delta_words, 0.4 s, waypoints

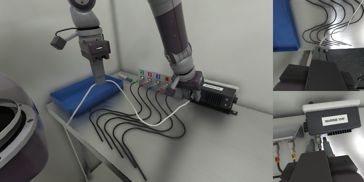R 203 315 482, 40 88 25, 75 -15 -64, 30. L -129 190 416, 1 100 0, 58 0 -82, 4. Base. Camera 373, -3 50 87, 100 6 0

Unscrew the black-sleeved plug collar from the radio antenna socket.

R right 3 up 1 away 1 tipaway 8 tipleft 8 L away 1 tipaway 0 close 4 B500500500
